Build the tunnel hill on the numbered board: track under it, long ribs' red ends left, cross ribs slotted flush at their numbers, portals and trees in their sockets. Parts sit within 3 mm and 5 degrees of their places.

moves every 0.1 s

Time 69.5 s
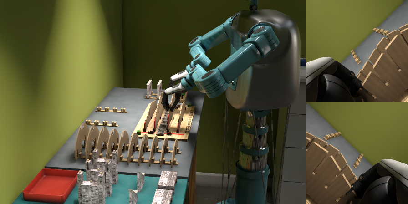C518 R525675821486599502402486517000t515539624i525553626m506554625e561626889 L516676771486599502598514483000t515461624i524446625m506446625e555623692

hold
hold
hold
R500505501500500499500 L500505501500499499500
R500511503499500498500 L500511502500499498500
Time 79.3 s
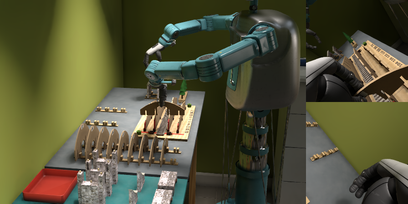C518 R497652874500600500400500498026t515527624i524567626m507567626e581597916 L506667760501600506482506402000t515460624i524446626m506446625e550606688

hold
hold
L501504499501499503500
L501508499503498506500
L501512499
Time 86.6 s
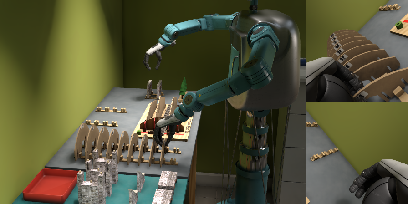C518 R497652874500600500400500498026t515527624i524567626m507567626e581596916 L507686691493600501598507483003t515462625i524445626m506444626e589603656

Lt501500500i500502500m500506500
Lt501496498i499503498m500501498
L500500500t501491496i498505497m500502497
L500495500t501486495i499503498m499502498
L500489500i499502498
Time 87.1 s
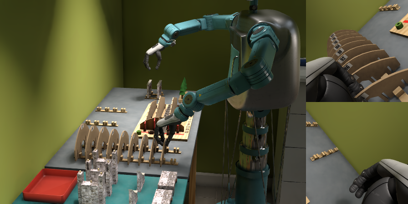C518 R497652874500600500400500498026t515527624i524567626m507567626e581596916 L507685691493600501598507483000t515463625i523449626m506447624e589603656

L500482500i500502498
L500476502500501500500t502488496i500503498m500501499
L500469513500504500500i500503498
L502465525500508500500i499501498m500503498e500487498
L503466536500511500500e495489500
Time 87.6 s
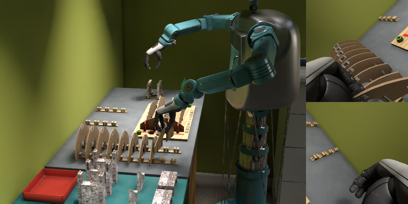C518 R497652874500600500400500498026t515527624i524567626m507567626e581596916 L507671696493600501597507477000t514462624i524449626m506446625e591598654

L503470543500513499500
L503478548500515499500i499504498
L503485551501516500500
L504491552501517500500
L504493553500517500500
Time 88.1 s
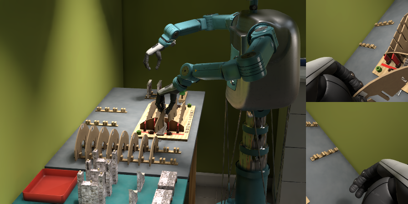C518 R497652874500600500400500498026t515527624i524567626m507567626e581596916 L509661721494600503587507451000t515461624i524446626m506446625e583598657

L504493553500517500500e470504515
L504493554500517500500e468503517
L504494553500516500500e468503519
L504494553501516500500
L504494553501517500500
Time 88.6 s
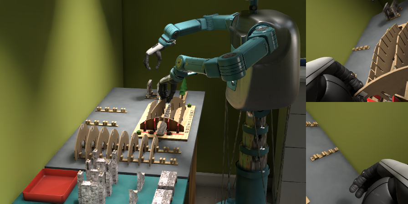C518 R497652874500600500400500498026t515527624i524567626m507567626e581596916 L512657750495600505568507427000t515461624i524446626m506446625e566600667

L504494553500517500500
L504494553500516500500
L504493553500516500500
L504493552500517500500e471496537
L504494552501517500500e473495540
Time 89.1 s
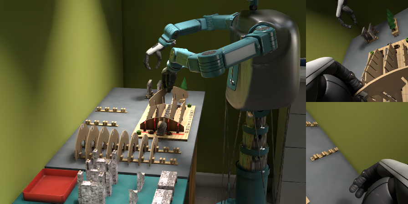C518 R497652874500600500400500498026t515527624i524567626m507567626e581596916 L515654778497600506543506410000t515461624i524446626m506446625e550600686

L504495553501516500500
L504496553500516500500
L504498553500517500500
L503501553501517501500
L504507553501516501500
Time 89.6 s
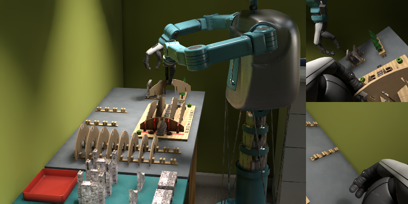C518 R497652874500600500400500498026t515527624i524567626m507567626e581596916 L517653807499600507513507401000t515461624i524446626m506446625e539601711

L504512551500515500500
L503516550500515500500
L503518548501515501500
L503517538501512501500
L502514527500508501500
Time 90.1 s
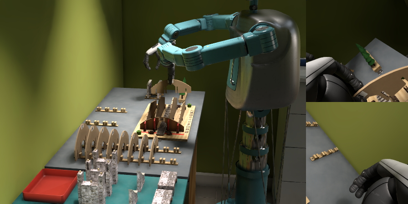C518 R497652874500600500400500498026t515527624i524567626m507567626e581596916 L519661832501600507486507401000t515461624i524446626m506446625e541608740

L501509513500504501500
L500506504
L499504500
L499503500e499498500
hold
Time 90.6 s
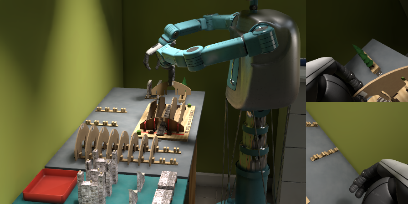C518 R497652874500600500400500498026t515527624i524567626m507567626e581596916 L520664835501600507483507402000t515461624i524446626m506446625e542610745

hold
Lt500491497i499506498
hold
hold
L500504499502499503500
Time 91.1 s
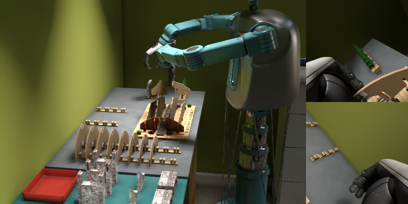C518 R497652874500600500400500498026t515527624i524567626m507567626e581596916 L519664835501600507483507402000t514461624i524447626m506446625e542609745

L500508499503498505500
L500513499503498504500
L500517500
L500521501
L500523501
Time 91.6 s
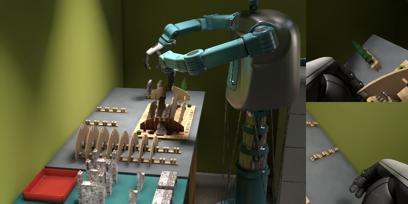C518 R497652874500600500400500498026t515527624i524567626m507567626e581596916 L519672835496599510484510402000t514461624i524447626m506446625e543614743

L500523500
L500520499
L500512500
hold
hold
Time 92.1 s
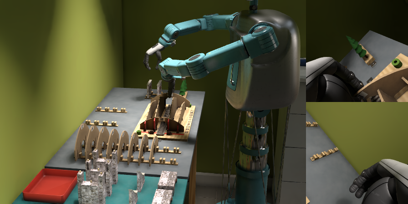C518 R497652874500600500400500498026t515527624i524567626m507567626e581596916 L519680835495599511484510402000t514461624i524447626m506446625e546618745

hold
L500502499
L500504500
L500504500
hold
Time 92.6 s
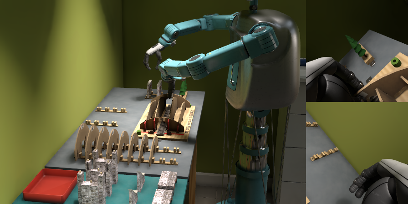C518 R497652874500600500400500498026t515527624i524567626m507567626e581596916 L519681835495599510485510402000t514461624i524447626m506446625e546619745

hold
L500504500
L500509500t502490497
L500510500
L500509500
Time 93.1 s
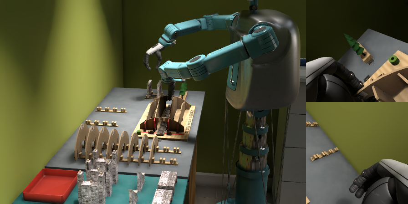C518 R497652874500600500400500498026t515527624i524567626m507567626e581596916 L519684835495599510484510402000t515461624i524447626m506446625e547621746

L500506500
hold
hold
L500501500t501493498i499505498m500503499
L500500500t500498499i500502499m500501499
L500499500t500501500i500499500m500499500
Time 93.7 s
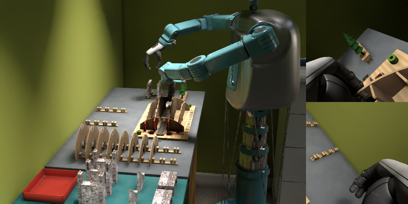C518 R497652874500600500400500498026t515527624i524567626m507567626e581596916 L519685835495599511485510402001t515461624i524446626m506445625e548621746

L500498500t500501500i500498500
L500492500t500502500i500498500m500498500
L500484500t500502500i500497500m500497500e493488495
L499476500t500506500i500493500m500494500e491484493
L499472497499499500500t500504500m500495500
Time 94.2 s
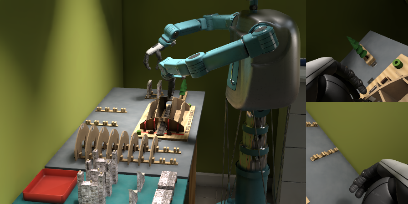C518 R497652874500600500400500498026t515527624i524567626m507567626e581596916 L519677835495599510485509402010t514466624i524441626m506440625e545617745

L497473483500495499500t501504500
L495476466500490499500
L493482453500486499500
L493488448500484499500
L492492446501483499500e501488444
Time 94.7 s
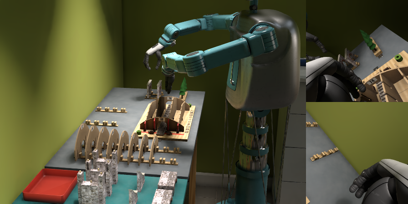C518 R497652874500600500400500498026t515527624i524567626m507567626e581596916 L516667814494599509507510401015t515468624i524438626m506438625e540610722

L492494446500483499500
L492498446500483498500
L492502446500483498500
L492505446500483499500
L492506446500483499500
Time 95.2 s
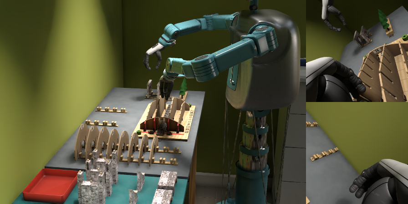C518 R497652874500600500400500498026t515527624i524567626m507567626e581596916 L511667785493599508538510408015t515468624i524438626m506438625e546608695

L492506445500483499500
L492506446500484499500
L491506446500484499500e524496467
L491507446500483499500
L491506446500483499500
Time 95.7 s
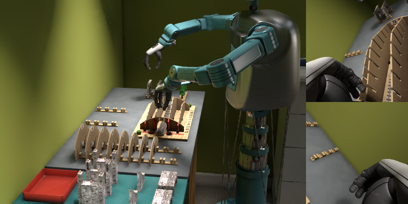C518 R497652874500600500400500498026t515527624i524567626m507567626e581596916 L506670756492600506565510424015t515468624i524438626m506438625e560608676

L492506446500483499500
L492506446500483499500
L492506445499483499500
L491506445499483499500
L491506446500483499500e520492486
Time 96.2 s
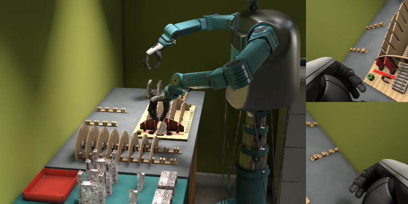C518 R497652874500600500400500498026t515527624i524567626m507567626e581596916 L501673727493600504585508448015t515468624i524438626m506438625e573606664

L492505446500483499500e518492488
L492505446500483499500e516494490
L492506446500483499500e514496492
L491506448500484500500e513496493
L493505456500486500500
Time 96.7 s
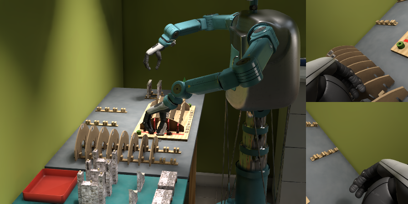C518 R497652874500600500400500498026t515527624i524567626m507567626e581596916 L496676699493600502597507476015t515468624i524438626m506438625e581603659

L495504468500490500500
L497501483499495500500
L499500495
hold
L500500500500500500500
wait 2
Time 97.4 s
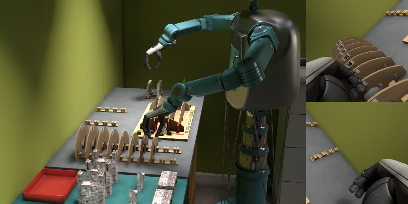C518 R497652874500600500400500498026t515527624i524567626m507567626e581596916 L495677693493600501598507482015t515468624i524438626m506438625e583603658

L501508501
L502515501
L501518501
L500516500t500498500i499504499m500502500
L500511500t500495500i499506499m500504500
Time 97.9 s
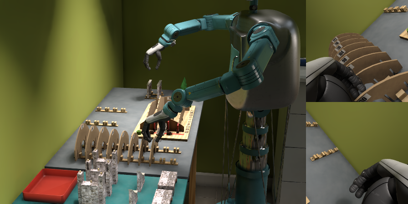C518 R497652874500600500400500498026t515527624i524567626m507567626e581596916 L496683693493600501598507482015t515468624i524438625m506439625e582606660

Li500505500
L500501500t500496500i500504500m500504500
Lt500496500i500504500m500504500
Lt500496500i500505500m500504500
Lt500496500i500504500m500504500
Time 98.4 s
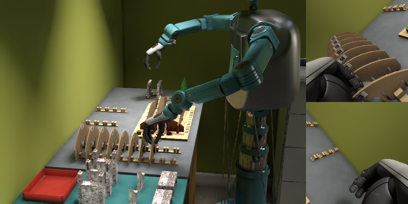C518 R497652874500600500400500498026t515527624i524567626m507567626e581596916 L496685693493600501598507482002t515462624i524445625m506445625e581606660

Lt500501500i500499500m500505500
Lt500497499i499501499m500501500
L500499500t500492497i499503498m500501498
L500495500t501487496i499505499m500502498
L500489500
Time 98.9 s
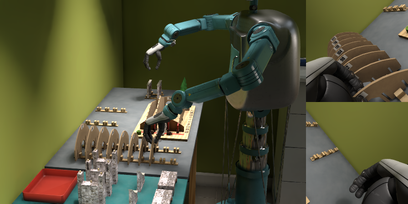C518 R497652874500600500400500498026t515527624i524567626m507567626e581596916 L496684693493600501598507482000t515461624i524446625m507446625e582606660

L500482500t501490497i499505498m499504498
L500475502500501500500i499506498m499505498
L501468509500506500500
L502463519500511500500
L504463526500515500500
